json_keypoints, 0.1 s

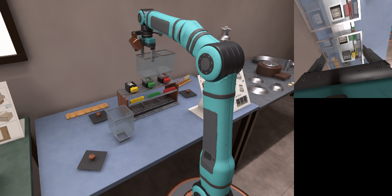R 675 -226 351, 0 0 -100, -97 25 0, 104. Base. Camera -47 526 668, 60 -62 -50, -72 -69 -1
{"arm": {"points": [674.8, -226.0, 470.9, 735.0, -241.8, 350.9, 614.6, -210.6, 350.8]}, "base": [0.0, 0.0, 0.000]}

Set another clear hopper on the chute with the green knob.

{"arm": {"points": [674.7, -226.8, 469.5, 737.7, -243.1, 349.6, 611.9, -210.5, 349.5]}, "base": [-0.1, -0.1, 0.000]}
